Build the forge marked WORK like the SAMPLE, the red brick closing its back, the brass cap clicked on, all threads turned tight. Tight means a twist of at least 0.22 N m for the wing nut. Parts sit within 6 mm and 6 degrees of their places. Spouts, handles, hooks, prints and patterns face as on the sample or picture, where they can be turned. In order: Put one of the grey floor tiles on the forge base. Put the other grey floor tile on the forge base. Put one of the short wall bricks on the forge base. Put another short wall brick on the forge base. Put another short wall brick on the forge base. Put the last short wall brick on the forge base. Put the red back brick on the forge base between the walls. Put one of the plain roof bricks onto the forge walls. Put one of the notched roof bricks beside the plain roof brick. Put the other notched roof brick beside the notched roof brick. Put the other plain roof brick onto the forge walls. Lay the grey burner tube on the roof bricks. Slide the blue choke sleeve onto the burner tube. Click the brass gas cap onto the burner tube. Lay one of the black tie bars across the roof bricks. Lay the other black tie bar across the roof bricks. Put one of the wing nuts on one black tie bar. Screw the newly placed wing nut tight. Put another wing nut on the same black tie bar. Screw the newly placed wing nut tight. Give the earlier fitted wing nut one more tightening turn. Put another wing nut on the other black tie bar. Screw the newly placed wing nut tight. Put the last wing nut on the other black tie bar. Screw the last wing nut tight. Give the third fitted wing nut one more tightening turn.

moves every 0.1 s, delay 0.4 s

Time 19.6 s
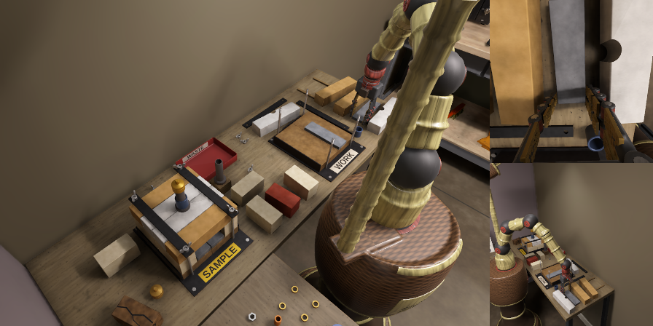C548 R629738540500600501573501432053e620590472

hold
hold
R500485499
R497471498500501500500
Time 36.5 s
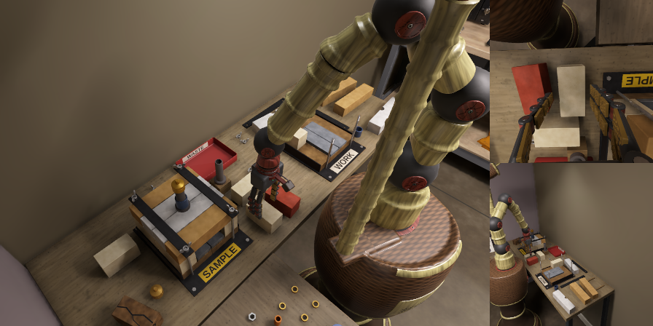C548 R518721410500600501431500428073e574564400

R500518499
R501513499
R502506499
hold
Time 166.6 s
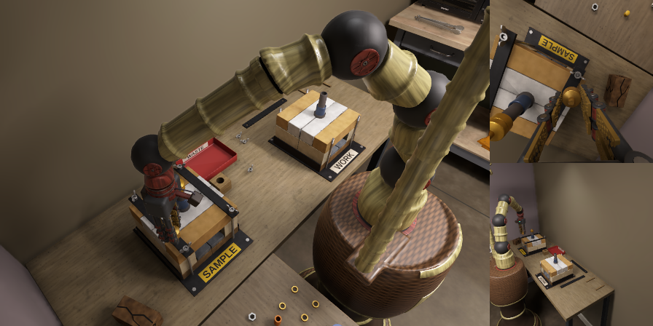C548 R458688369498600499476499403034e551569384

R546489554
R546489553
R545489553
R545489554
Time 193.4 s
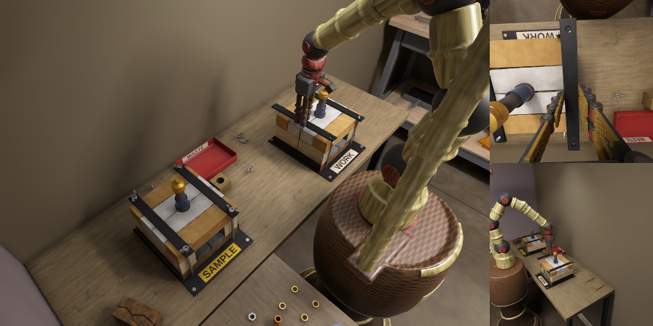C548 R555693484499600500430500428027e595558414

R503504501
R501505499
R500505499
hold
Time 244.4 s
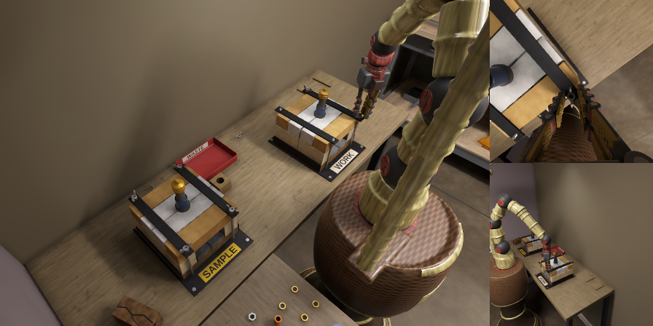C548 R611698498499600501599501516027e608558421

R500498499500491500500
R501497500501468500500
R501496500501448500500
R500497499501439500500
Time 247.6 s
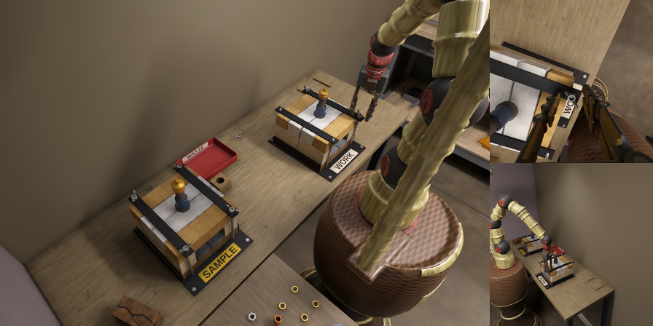C548 R611699499499600501595501470041e608558422

hold
hold
R500498499500525500482
R500498499500550500500
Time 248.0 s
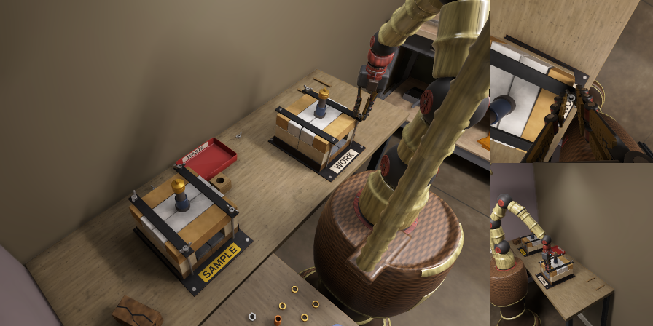C548 R611699498499600501596501473017e608558421

R499498499500563500500
R499498499500564500500
R499498499499563500500
R500498499499563501500
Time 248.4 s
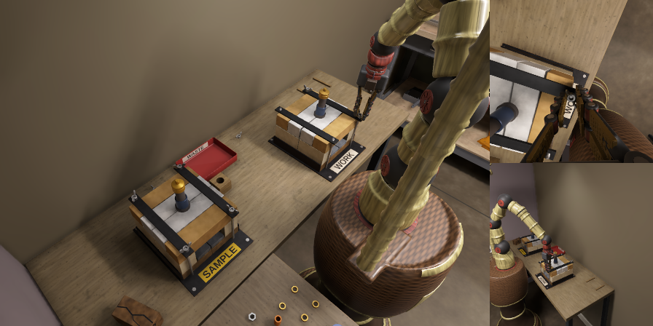C548 R611699498499600501588501452018e608558422

R500498499500563501500
R500498499500563500500
R500498500499563500500
R500498500499563500500
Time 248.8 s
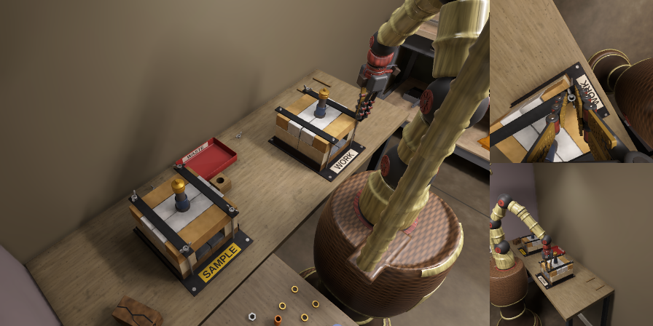C548 R611699498499600501518501402014e608558422

R500498500500563501500
R500498500500563501500
R500498500500563501500
R500498500500563500500
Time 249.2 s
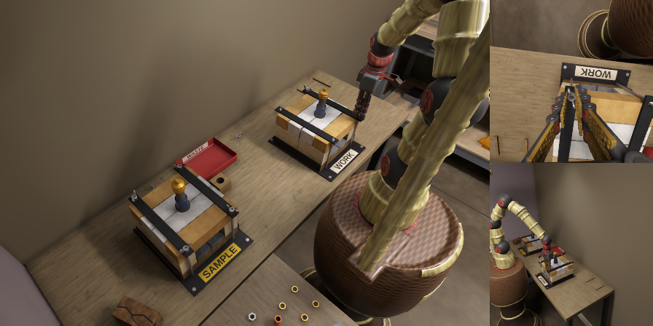C548 R611699498499600501434500425013e608558422

R500498500500563500500
R500498500500563501500
R500497501500563501500
R500497501500563501500
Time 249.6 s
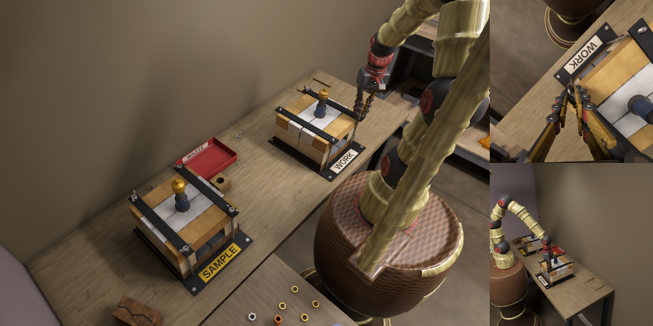C548 R611699498499600501400499505013e608558422

R500497501500563501500
R500497501500564500500
R500497501500563500500
R500497501500563500500
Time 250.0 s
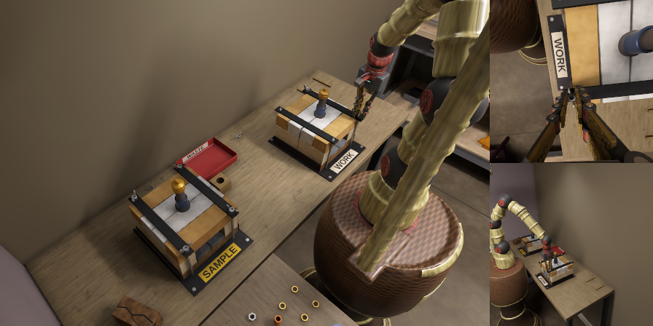C548 R611699498499600501442499581013e608558422

R501497501500563500500
R501497500500563500528
R501497500500563500500
R501497500500559500533
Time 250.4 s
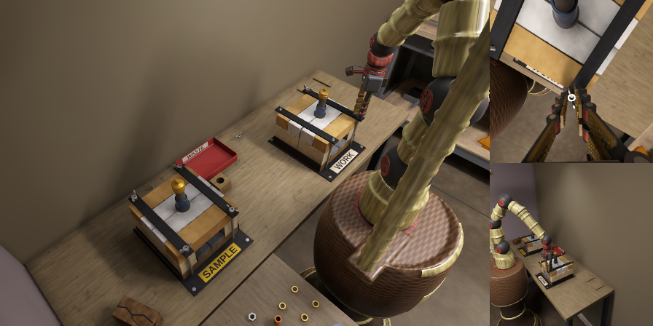C548 R610699498499600501528499596013e608558422

R501497500500538501500
R500499499500515501500
R500499498500503500500
hold
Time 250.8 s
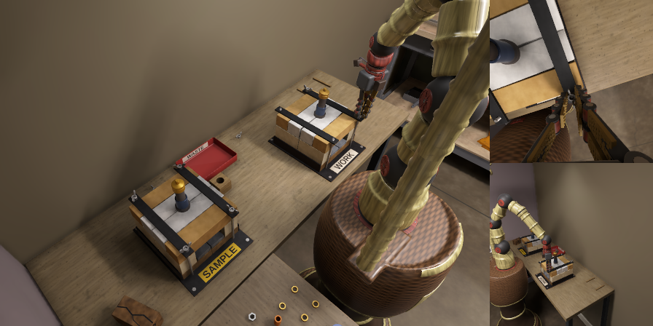C548 R610699498499600501592500538015e608558422

hold
hold
hold
hold
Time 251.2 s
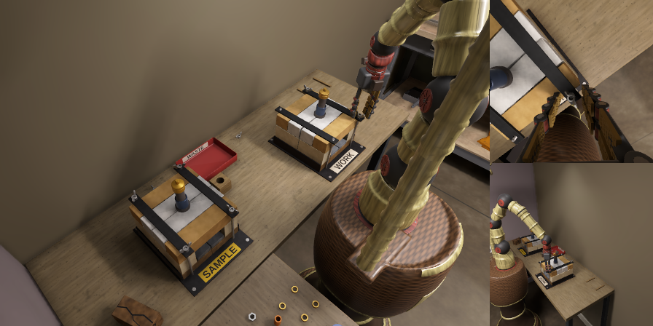C548 R611699499499600501599501516045e608558422

R500498499500475500500
R500498499501450500500
R500499499501438500500
R500499498501437500500
R500498498501437500500
R500498498501437500500
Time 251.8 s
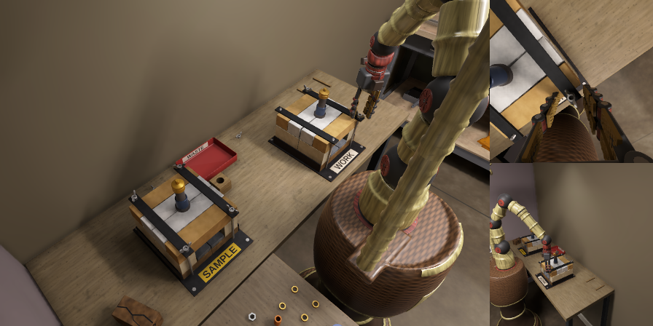C548 R611699498499600501596501527046e608558422

R500498498501437499500
R500499499501437499500
R500499499500438500500
R501499499500438500500
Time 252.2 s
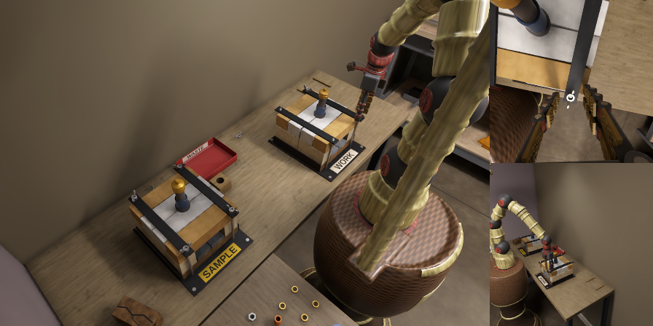C548 R611699499499600501539499592046e608558422

R501498499501437500500
R500498498501437500500
R500498498501437500500
R500498498501437500500
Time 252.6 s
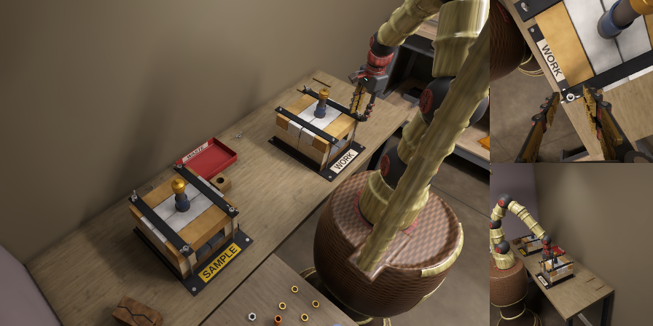C548 R610699498499600501452499588046e608558422

R500499499501437500500
R500499499501438499500
R500499499501438499500
R500498499501437500500
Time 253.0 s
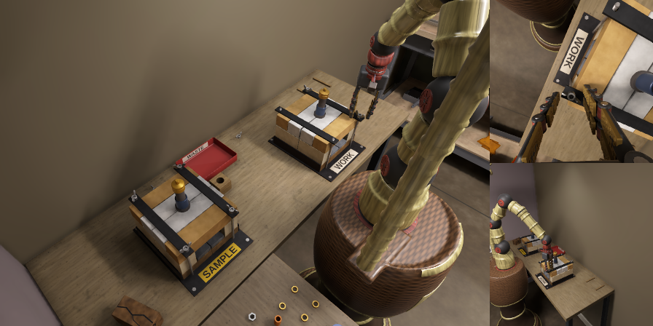C548 R611699498499600501401499517046e608558422

R500498498500437500500
R500498498501437500500
R500498499501437500500
R500499499501437500500
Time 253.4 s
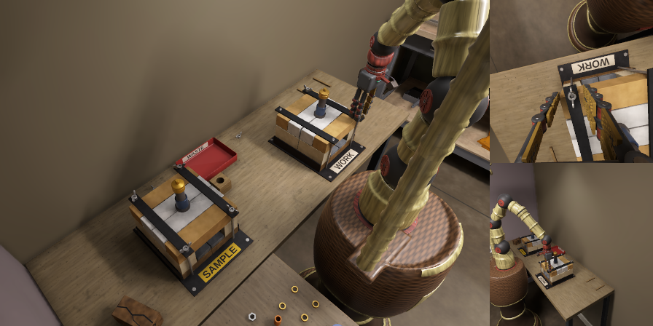C548 R611699499499600501425500434046e608558422

R500499499501438500500
R500499498501438500476
R500498498501437500500
R500498498501441500472
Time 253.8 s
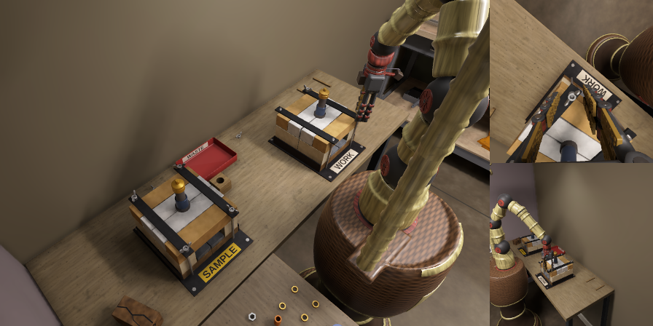C548 R611699498499600501506501400046e608558422

R500498499501462500500
hold
R500498499500498500500
hold
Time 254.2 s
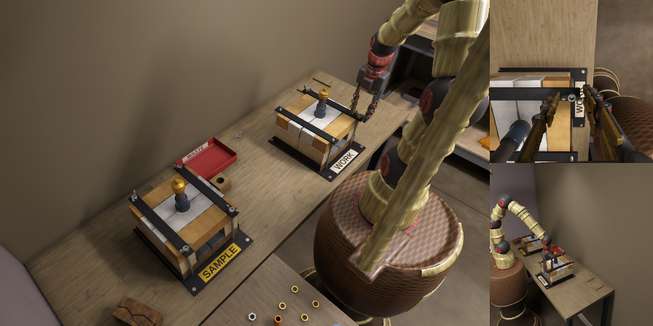C548 R611699498499600501582501442046e608558422

hold
hold
hold
hold
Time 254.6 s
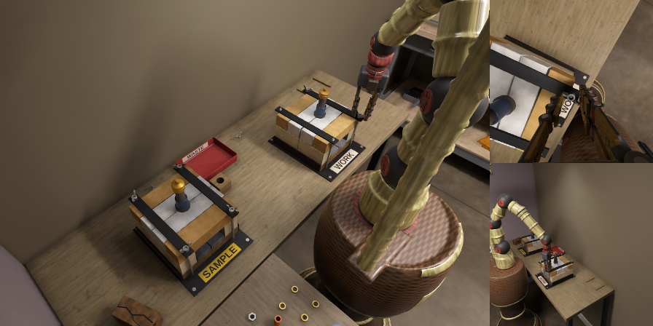C548 R611699498499600501596501473027e608558422

R500498499500525500481
R500498499500550500500
R499498499500563500500
R499498499500564500500
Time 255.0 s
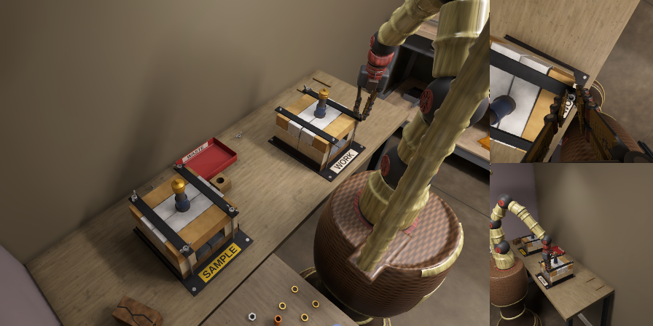C548 R611699498499600501596501473018e608558422

R500498499500564500500
R500498499499564500500
R500498499499564500500
R500498499499563500500
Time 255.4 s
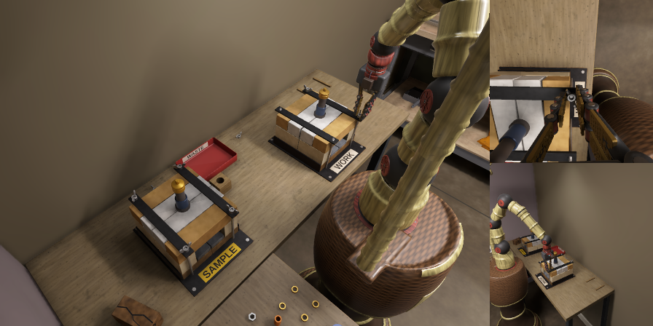C548 R611699498499600501568501426016e608558422

R500498500500563500500
R500498500500563501500
R500498500500563501500
R499498500500564501500
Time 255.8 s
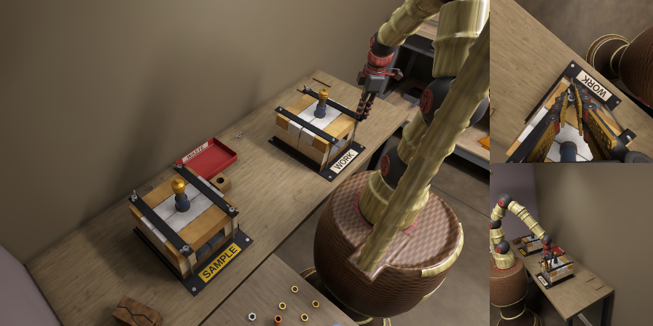C548 R611699498499600501484501401013e608558422

R499498500500564500500
R500497500499563501500
R500497501500563501500
R500497501500564500500
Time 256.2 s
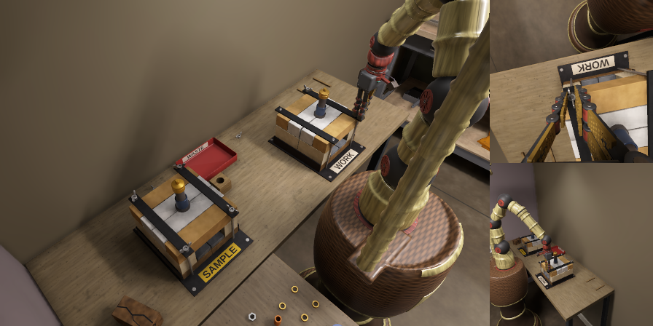C548 R611699498499600501413500451013e608558422

R500497501500564500500
R500497501500563500500
R500497501500563500500
R500497501500563500500
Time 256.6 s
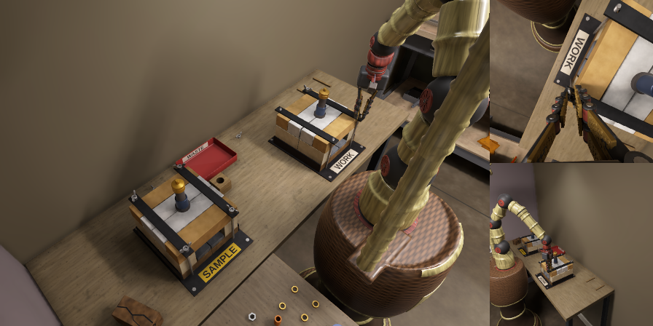C548 R611699498499600500407499538013e608558422

R500497501500564500500
R501497501500564500500
R501497500500563500500
R501497500500563500528
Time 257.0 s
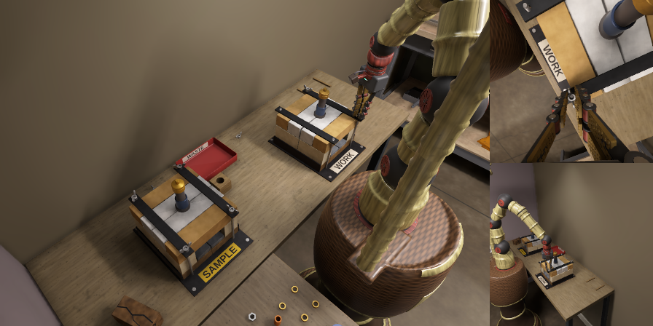C548 R610699498499600500472499596013e608558422

R501497500500563500500
R501497500499559500533
R501497500499538500500
R500498499500515500500
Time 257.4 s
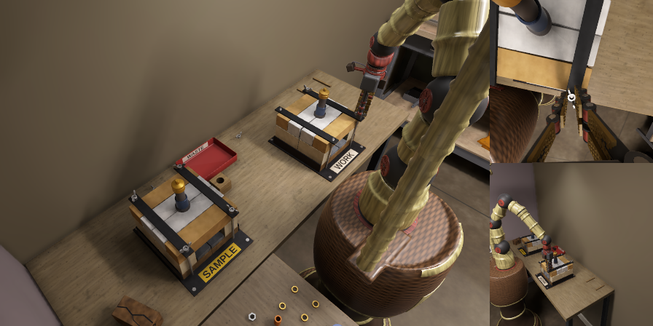C548 R610699498499600501558500582013e608558422

R500499498
R500499498500500500500
hold
hold
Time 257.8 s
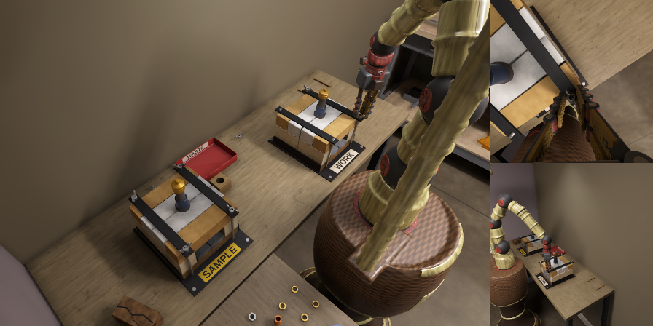C548 R611699499499600501598501518024e608558422

hold
R500498498501475500500
R500498498501450500500
R500498498501438500500
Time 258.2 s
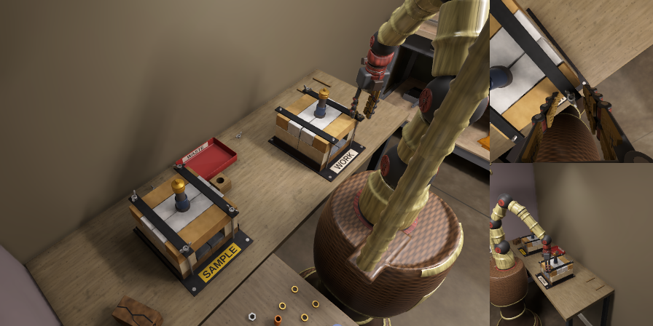C548 R611699499499600501599501516046e608558422

R500499499501438500500
R500499499501437500500
R500498499501437500500
R500498499501437500500
